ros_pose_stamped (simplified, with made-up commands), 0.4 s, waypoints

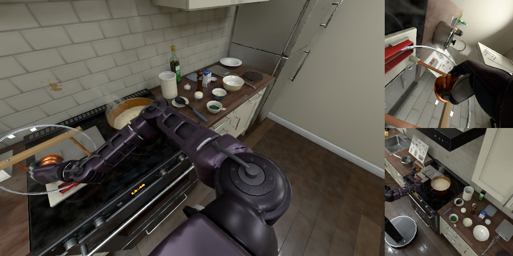R 612 74 159, 96 -11 -28, 14 99 9, 25, tips 13 22 103, 19 58 104, 3 61 105, -10 55 102, -23 58 92. Base. Camera 101 -64 580, 41 -53 -74, -79 -61 0
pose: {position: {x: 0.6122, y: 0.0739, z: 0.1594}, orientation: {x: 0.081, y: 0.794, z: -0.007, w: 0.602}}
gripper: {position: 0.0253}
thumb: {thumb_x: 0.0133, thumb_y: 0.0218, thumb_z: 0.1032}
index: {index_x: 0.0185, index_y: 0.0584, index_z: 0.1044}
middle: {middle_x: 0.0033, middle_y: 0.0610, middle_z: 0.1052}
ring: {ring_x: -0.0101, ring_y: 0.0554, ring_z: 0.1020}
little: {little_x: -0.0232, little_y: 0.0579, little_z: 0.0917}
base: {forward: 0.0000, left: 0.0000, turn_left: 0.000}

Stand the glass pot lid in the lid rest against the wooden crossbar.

pose: {position: {x: 0.6136, y: 0.0742, z: 0.1562}, orientation: {x: 0.083, y: 0.797, z: -0.006, w: 0.598}}
gripper: {position: 0.0111}
thumb: {thumb_x: 0.0119, thumb_y: 0.0510, thumb_z: 0.0916}
index: {index_x: 0.0169, index_y: 0.0417, index_z: 0.0995}
middle: {middle_x: 0.0038, middle_y: 0.0475, middle_z: 0.0999}
ring: {ring_x: -0.0093, ring_y: 0.0510, ring_z: 0.1008}
little: {little_x: -0.0231, little_y: 0.0581, little_z: 0.0917}
base: {forward: 0.0000, left: -0.0001, turn_left: 0.000}
